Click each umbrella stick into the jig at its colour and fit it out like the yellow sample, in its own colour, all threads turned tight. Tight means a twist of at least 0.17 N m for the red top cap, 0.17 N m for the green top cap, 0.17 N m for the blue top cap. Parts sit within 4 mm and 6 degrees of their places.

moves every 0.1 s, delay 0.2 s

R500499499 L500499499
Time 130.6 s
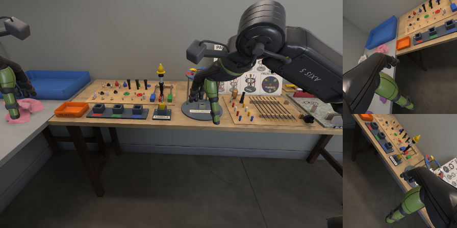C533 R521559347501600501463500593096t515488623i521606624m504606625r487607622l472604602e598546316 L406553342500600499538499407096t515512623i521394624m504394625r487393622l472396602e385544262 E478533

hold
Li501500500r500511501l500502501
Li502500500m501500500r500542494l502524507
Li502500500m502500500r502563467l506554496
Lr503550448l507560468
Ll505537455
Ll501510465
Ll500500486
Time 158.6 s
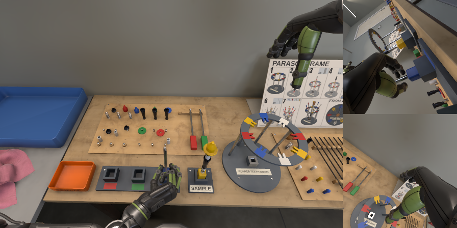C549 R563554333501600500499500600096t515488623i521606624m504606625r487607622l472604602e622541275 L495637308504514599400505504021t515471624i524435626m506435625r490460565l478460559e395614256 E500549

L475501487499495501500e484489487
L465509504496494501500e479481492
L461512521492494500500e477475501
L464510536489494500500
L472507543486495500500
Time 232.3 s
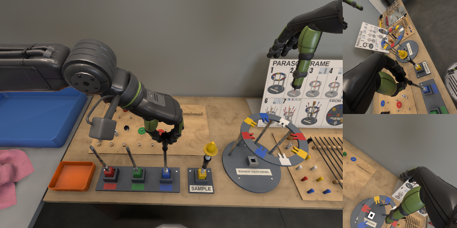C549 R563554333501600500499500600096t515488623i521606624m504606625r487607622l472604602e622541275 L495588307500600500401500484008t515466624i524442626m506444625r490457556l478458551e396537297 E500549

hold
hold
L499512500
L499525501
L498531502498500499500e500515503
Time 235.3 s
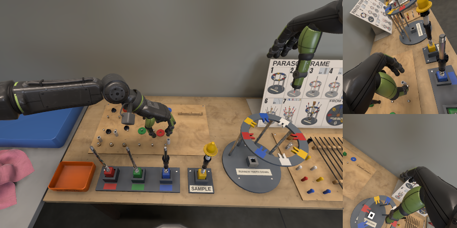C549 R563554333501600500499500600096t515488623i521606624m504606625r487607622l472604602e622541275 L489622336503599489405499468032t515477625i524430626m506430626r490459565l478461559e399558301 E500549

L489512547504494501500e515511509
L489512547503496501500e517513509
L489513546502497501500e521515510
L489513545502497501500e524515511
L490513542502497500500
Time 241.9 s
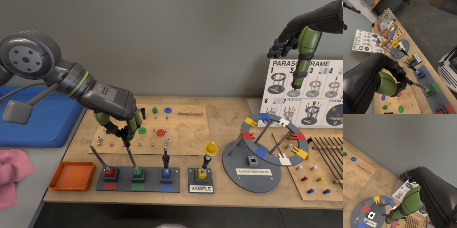C549 R563554333501600500499500600096t515488623i521606624m504606625r487607622l472604602e622541276 L471585308501600500400501501006t515466624i524442626m506448624r490457556l478458551e379545280 E500549

L499505499
L500505499
L500505499
L500503499
hold
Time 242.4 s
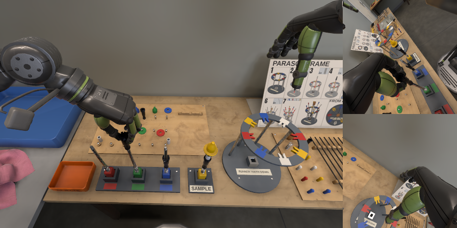C549 R563554333501600500499500600096t515488623i521606624m504606625r487607622l472604602e622541276 L471588308501600500400501501006t515466624i524442626m506448624r490457556l478458551e379546280 E500549

hold
L499513500
L499526502499500501500
L499531502498500501500
L499530503496500500500e503510505
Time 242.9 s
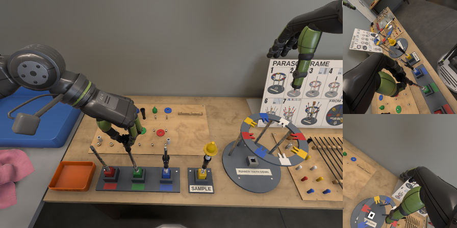C549 R563554333501600500499500600096t515488623i521606624m504606625r487607622l472604602e622541276 L470592308500600499400500501006t515466624i524442626m506448624r490457556l478458551e379547280 E500549

L499530503491500500500e505510508
L499531502488500500500
L500530501489500500500
L500527500491500500500
L500522500
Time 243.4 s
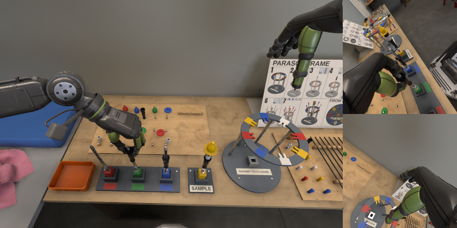C549 R563554333501600500499500600096t515488623i521606624m504606625r487607622l472604602e622541276 L470609309500599485400500501006t515466624i524442626m506448624r490457556l478458551e381553284 E500549

L500517499t502493498i499508497
L500509499t501498499i500503499
L499502498500499500500t500501500i500499500m500499500
Lt500503500i499496500m500496500
L500499499500501500500t500505500i500495500m500494500
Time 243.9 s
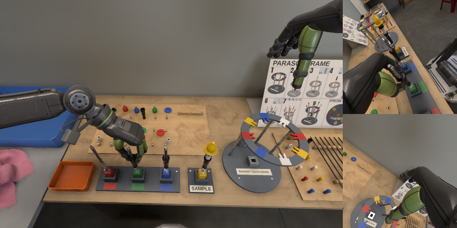C549 R563554333501600500499500600096t515488623i521606624m504606625r487607622l472604602e622541275 L470619309500598479400500501007t514467624i524442626m506448624r490457556l478458551e383559286 E500549

Lt501505500i500494500m500489501r500502503l500501501
Lt501501500i500497500r500503504l501502505
Lm500495501r500502506l500501504
hold
L500498501t500506501i500494500m500493501l500500502
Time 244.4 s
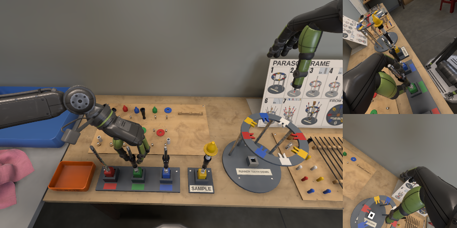C549 R563554333501600500499500600096t515488623i521606624m504606625r487607622l472604602e622541275 L470619309499598479400500502021t515472624i524435626m506437624r490460560l478460554e383559286 E500549

L500497512r500500502
L500497524t500505500r500500502e509497511
L500499535501498500500r500500502l500500502
L499502543503496500500r500500502
L498508545504493500500
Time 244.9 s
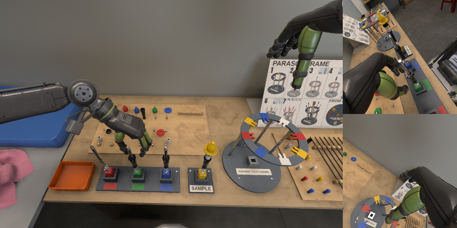C549 R563554333501600500499500600096t515488623i521606624m504606625r487607622l472604602e622542276 L470618317500598479400500501032t515477625i524429626m506430626r490460564l478460557e385559288 E500549

L498511546505490500500l501500501
L497513546506489501500e512503511
L495513545507488501500l501501501e513501512
L495512547507489501500
L495512547506492501500
